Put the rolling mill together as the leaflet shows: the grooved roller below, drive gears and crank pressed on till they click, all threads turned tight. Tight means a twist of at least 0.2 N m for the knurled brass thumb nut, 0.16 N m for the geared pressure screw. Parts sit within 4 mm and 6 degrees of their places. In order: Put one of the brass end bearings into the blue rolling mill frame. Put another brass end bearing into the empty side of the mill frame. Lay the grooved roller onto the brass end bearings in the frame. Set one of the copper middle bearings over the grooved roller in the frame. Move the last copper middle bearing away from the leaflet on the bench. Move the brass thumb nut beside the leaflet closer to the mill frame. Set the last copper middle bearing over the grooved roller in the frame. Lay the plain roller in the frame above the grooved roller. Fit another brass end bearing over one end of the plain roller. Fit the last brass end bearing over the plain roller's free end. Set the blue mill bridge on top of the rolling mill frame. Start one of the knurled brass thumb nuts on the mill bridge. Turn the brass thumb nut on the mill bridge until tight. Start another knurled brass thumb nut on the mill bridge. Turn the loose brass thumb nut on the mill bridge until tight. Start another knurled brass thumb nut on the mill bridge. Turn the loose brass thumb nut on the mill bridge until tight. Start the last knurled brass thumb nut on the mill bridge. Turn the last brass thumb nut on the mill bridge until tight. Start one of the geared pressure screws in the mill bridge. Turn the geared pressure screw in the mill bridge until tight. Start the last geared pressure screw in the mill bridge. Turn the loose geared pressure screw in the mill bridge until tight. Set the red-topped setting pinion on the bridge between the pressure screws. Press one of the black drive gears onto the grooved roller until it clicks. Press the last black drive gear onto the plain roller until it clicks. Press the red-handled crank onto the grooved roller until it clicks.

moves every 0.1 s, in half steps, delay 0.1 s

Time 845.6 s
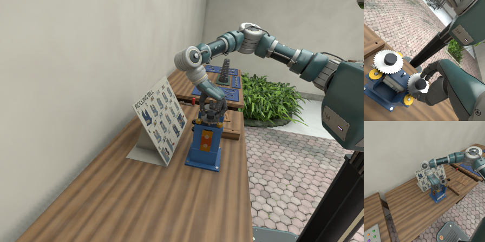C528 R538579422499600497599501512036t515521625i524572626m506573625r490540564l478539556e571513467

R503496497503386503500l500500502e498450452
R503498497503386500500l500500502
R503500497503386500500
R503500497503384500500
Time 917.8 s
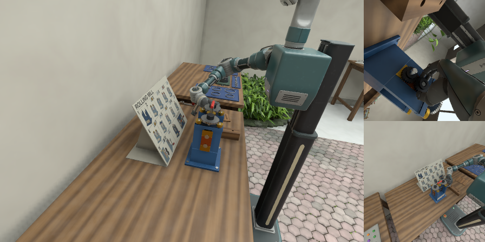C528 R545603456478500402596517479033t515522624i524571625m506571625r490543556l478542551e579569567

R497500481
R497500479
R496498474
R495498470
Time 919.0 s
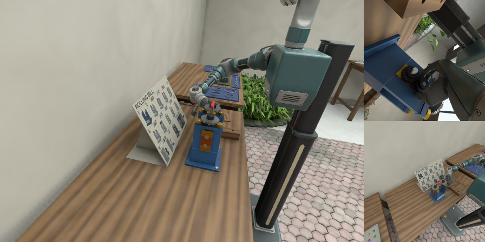C528 R545603456479500402596517479033t514522624i524571625m506571625r490543556l478542551e579570566

hold
hold
R503500503t502521495i499489498m500490497
Rt500499500i500499500m500499500
R501500504i500501500m500501500
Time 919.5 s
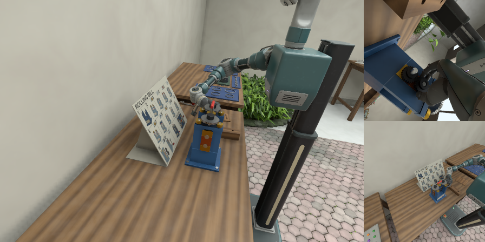C528 R545603456479500402596517479034t514522624i524571626m506571625r490543556l478542551e579570566

R501500504t500499500i500502500m500502500
R501500504t500499500i500502500m500502500
R503500503t500498500i500502500m500502500
R504500507t500492499i499508499m500508499r500500503l500498503
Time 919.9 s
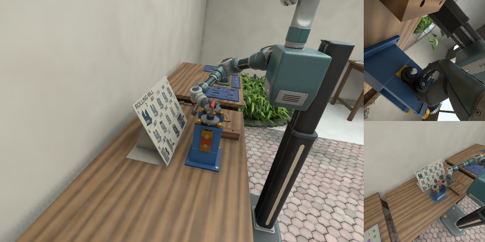C528 R545603457478500402596517479039t514520625i524574626m506574625r490543556l478542551e580569567

R508500515t500491500i499509500m500511500r500499503l500499503
R510500526t501493500i499506500m500507500r500498507l500499503
R510500539502502499500t501497500i500502500m500502500r500499504l501499505
R510500557505506493500r500499503
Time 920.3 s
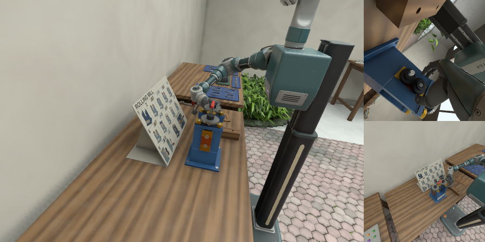C528 R546603460478500402596517478056t514512624i523583626m507583625r490541559l478541554e582569569

R509500577511512485500r500500502l501499504
R499502596517520474500r500500502l501499503e558452542
R487504607525528465500r500500502l500500501
R477506610528532462500r500500502l500500501
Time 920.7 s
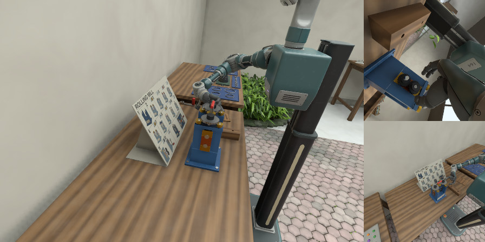C528 R546604479469512406595506469056t515511624i524582625m507583625r490541564l479539559e595559578

R474508607528534459500r500500502
R471510607528534459500
R469510607530534458500
R469510607531532460500
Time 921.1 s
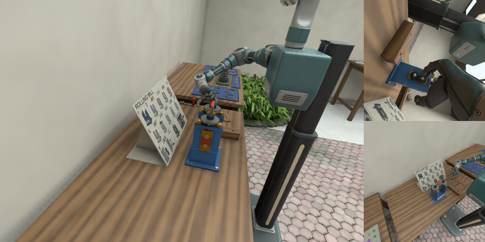C528 R541607499456537418586490450056t515511624i524582625m507582625r490541566l478539559e603553582

R467510606530532461500
R466512607528534459500
R465512605528534459500e493480501
R463514604530534458500e483482499
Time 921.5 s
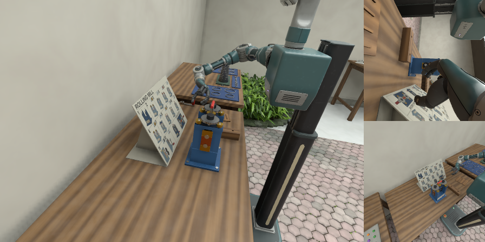C528 R534610522454565439567480429056t515511624i524582625m507582625r490541566l478539559e608548583

R462516602531534460500e473484497
R460518604531534460500e468488494
R460516604530534461500e457490490
R460520604528532459500e440494483
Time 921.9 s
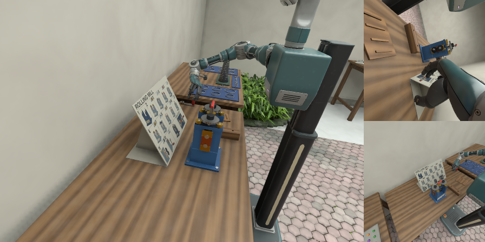C528 R526615545465587464542480411056t515511624i524582625m507582625r490541566l478539559e603545583

R461522601528532459500
R461524595528532462500
R466526583526528466500
R475528562522522473500
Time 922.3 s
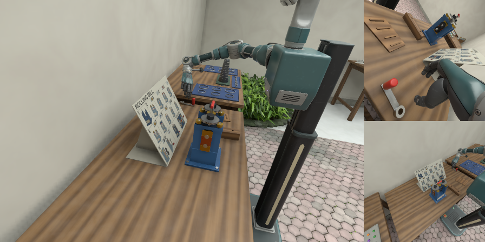C528 R518620567486598487516489402056t515511624i524582625m507582625r490541566l478539559e590544579

R482528540517516480500
R492520518
R500506503505502496500
R503498497
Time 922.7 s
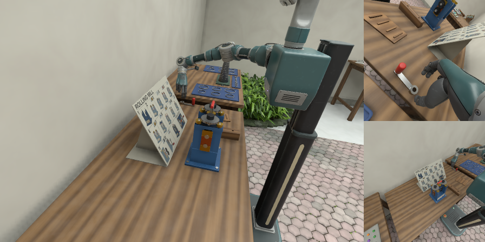C528 R514626578500600499503499400056t515511624i524582625m507582625r490541566l478539559e578548573

hold
hold
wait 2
R503498495
hold
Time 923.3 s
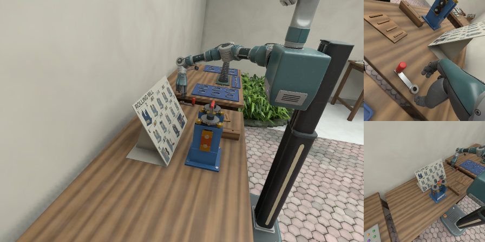C528 R514626578501600500503500400056t515511624i524582625m507582625r490541566l478539559e578547572

hold
hold
R502510499501502502500t500505500i500495500m500495500
R500524500
R500536500t500505500i500495500
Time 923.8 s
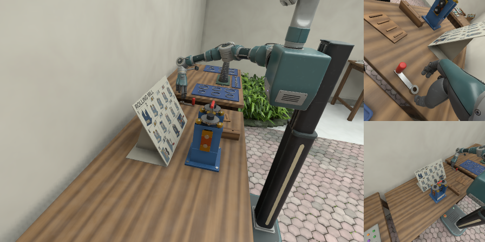C528 R514626578500600500503500400055t515512624i524582625m506582625r490541566l478539559e578548573

R500540500500502500500t499500500i500499500m500499500
R500536500t500509499i500495499m500496499r500500499l500500499
R503528500t500501500i500498500m500498500r500499500l501500500
R503522497t501507500i500496500m500497500
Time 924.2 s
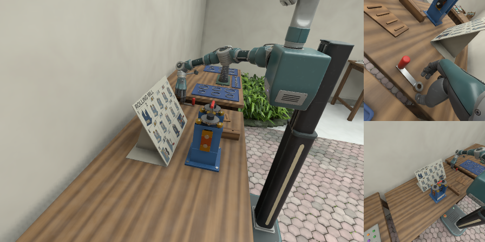C528 R514634579500600500501500400045t515516624i524577625m506577625r490541566l478539559e575553570

R503520497t501517497i499491499m500491499r500500498l501500498
R502512496t500499500i500501500m500500501r500501500l500500501
Rr500500501l500500501
Rt499489502m500505501
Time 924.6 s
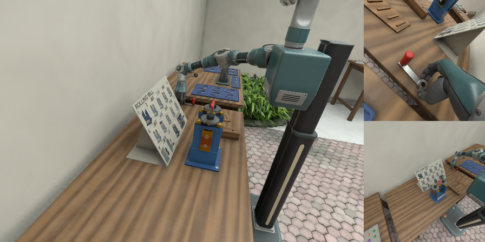C528 R514639579500600500501500400026t516529623i523569625m506570624r490540565l479539558e573556568

Rt500495501
R503498497
hold
Rt500507500i500495500m500495500
hold
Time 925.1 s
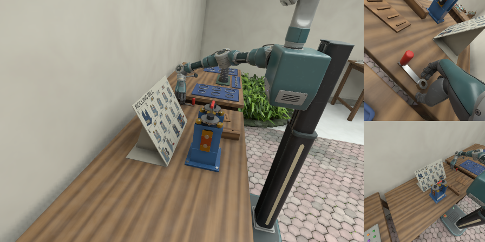C528 R514639579500600500501500400042t515518625i524575625m507575625r490540566l479539560e573557567

Ri500495500m500495500
Rt500505500i500495500m500495500
Rt500505500i500495500m500495500
Rt500505500i500495500m500495500
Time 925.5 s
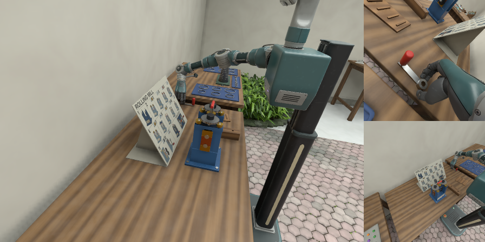C528 R514639579500600500501500400027t515526625i524569625m506568625r490540566l479539560e573557567

Rt500505500i500495500m500494500
Rt500500499i500497500m500494500
Rt501513496i499494498m500494497r500500498l500500499
Rt503527490i498489496m499489494r500500497l500500497
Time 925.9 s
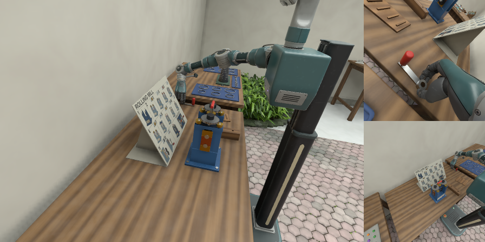C528 R514639579500600500501500400022t515527625i524565626m507564626r490540566l479539560e573556567

Rt504538483i498484494m499485492
Rt504536484r500500497l501500497
R505494496i497483494m499484493r500500497l501501498
R505486496m499483492l501501498
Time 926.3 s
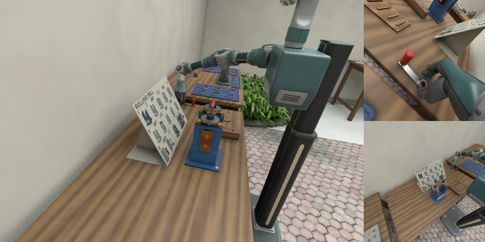C528 R514639579500600500501500400018t515531624i525564625m506564625r490540563l479539557e573557567

R503476497r500500497l500500498
R502468496
R502464496t505533485i498482493r500501497l500500498
R503464497
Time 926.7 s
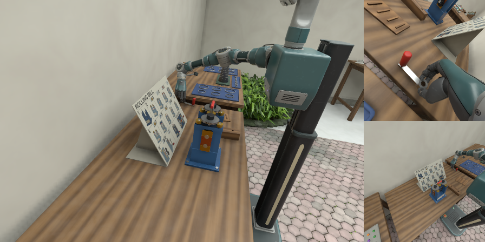C528 R514635579500600500501500400018t515532624i523565625m505564625r490540560l479540554e575554569

R503470497r500501498l500501498
hold
R503492497r500501498l500501498
hold
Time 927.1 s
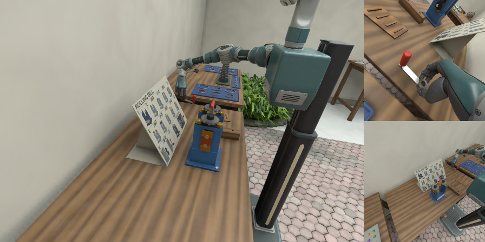C528 R514630579500600500501500400017t515532623i525564625m505564625r490541558l478541552e577550571

hold
R510484484497496503500i496482493r499502499
R518470469494492508500
R526452451492486515500
R531442435490482519500
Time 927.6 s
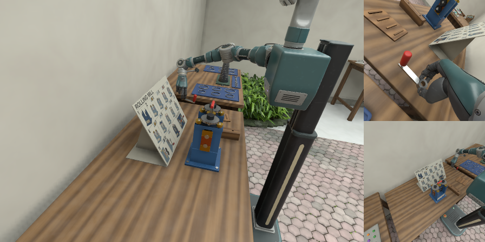C528 R515627576497600498504498400017t515532623i525564625m505564625r490543556l478541551e581548574

R537438420486476523500e573466532
R540440409481470530500e569476527
R542448402478466535500
R542456399476462537500
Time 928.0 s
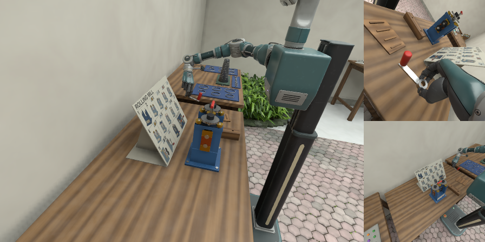C528 R521616561481597488521492403017t515532623i524564625m505564625r490543556l478541551e596541581

R541462398475460538500
R538466395475458541500
R538470395475458541500
R538470395475460541500t503532486i496481493
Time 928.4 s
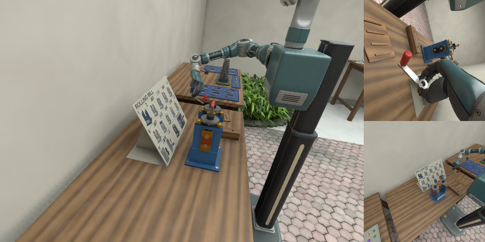C528 R529607540462586465550487414017t515532623i524564625m505564625r490543556l478541551e607541584

R537472396475460541500
R535472395475460541500
R533476394476458539500e485504498
R530480394476458539500e475510495
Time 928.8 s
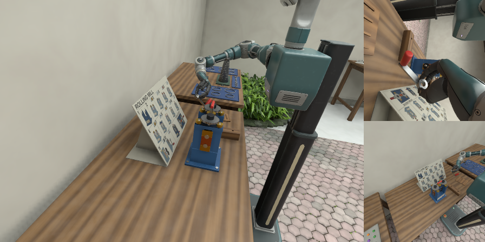C528 R536601518453565440575493434017t515532623i523564625m504564625r490543556l478541551e610544584

R526490390476458539500e461518492
R520500387476460539500
R515512383476460539500
R511522384476462539500
